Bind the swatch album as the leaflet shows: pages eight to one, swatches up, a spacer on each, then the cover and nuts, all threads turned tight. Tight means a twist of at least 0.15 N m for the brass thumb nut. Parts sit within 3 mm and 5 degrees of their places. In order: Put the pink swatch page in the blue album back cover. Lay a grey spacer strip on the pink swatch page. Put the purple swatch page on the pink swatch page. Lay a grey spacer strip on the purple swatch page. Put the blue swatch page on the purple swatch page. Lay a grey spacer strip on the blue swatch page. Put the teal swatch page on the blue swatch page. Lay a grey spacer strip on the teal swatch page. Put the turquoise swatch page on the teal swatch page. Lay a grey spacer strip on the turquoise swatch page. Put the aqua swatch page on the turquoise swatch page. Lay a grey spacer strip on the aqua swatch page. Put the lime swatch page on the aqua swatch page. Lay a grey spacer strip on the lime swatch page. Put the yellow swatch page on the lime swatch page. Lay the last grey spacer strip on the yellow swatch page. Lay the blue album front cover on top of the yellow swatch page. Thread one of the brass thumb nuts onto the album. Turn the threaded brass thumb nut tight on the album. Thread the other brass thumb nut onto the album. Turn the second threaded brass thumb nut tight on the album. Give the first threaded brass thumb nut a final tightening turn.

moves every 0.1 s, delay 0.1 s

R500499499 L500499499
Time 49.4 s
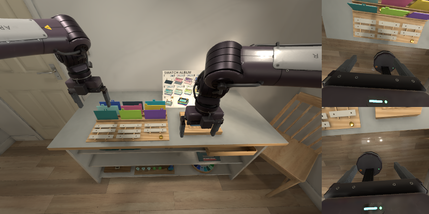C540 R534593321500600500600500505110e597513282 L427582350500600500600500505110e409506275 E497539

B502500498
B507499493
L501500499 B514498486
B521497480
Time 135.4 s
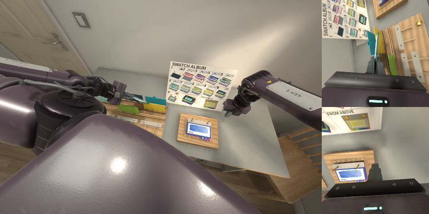C558 R595653330500600500598500480000e591550261 L462635349557575534462560430005e390522288 E539558

L555505488512507492500
L555505488512506493500
L556505488513506493500
L556505487512506493500
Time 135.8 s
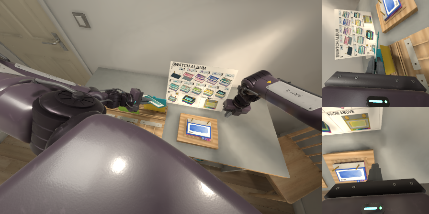C559 R595653329501600500598500480000e591550261 L486638345568561540463576446005e391535301 E539558

L554506485511504493500
L552506484511501494500
L550508482511497495500
L549509480510494495500e550564532
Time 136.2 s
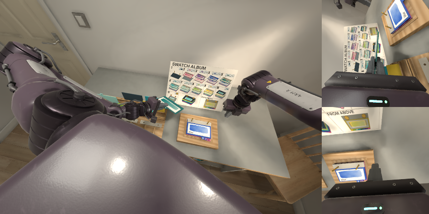C559 R595653329501600500598500480000e591550261 L513641338575546548470588463005e406562323 E539558

L548509477508491496500e560570521
L547509475508489496500
L545511472507486496500e562582480
L543511471506484497500e554582454
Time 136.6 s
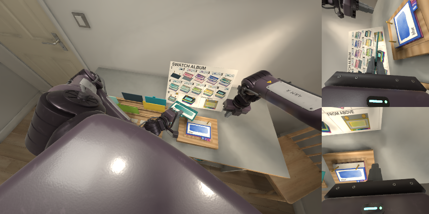C559 R595653329501600500598500480000e591550261 L533646328568535564481593470005e432594324 E539558

L541511471506483497500e542576428
L538511473506483497500e536563410
L535512475506484497500e538544408
L532514477505485498500e543526417
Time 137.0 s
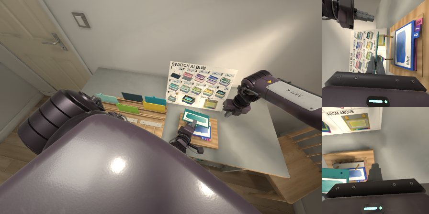C558 R594653329500600500598500480000e591550261 L549650318554528580491596473005e445618299 E539558

L521517485503490499500e531511442
L509520493e513503467
L501514499e503500486
hold
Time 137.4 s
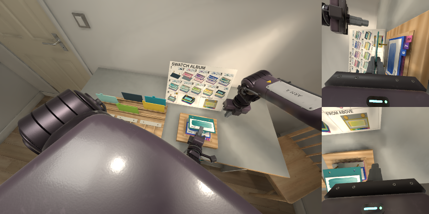C558 R594653330500600500598500480000e590550262 L556658313544524587495597476005e458624272 E539558

L498500500
hold
hold
hold
